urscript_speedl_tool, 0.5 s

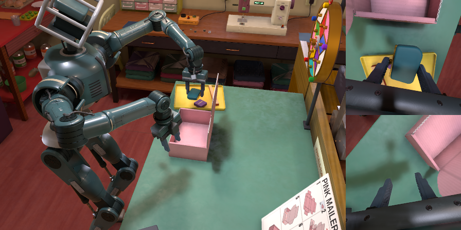R -7 827 928, 21 97 10, 65 -21 73, 50. L 102 874 1343, 4 100 1, -94 3 35, 60. Base. Camera 1848, 0 60 80, 100 1 0

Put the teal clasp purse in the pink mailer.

speedl(in_tool([0.000, 0.000, 0.000, 0.00, 0.00, 0.00]), a=5) # right
rq_move(139) # right
speedl(in_tool([0.214, -0.081, 0.001, 0.06, 0.00, -0.23]), a=5) # left
rq_move(119) # left
set_base([0.000, 0.000, 0.000])
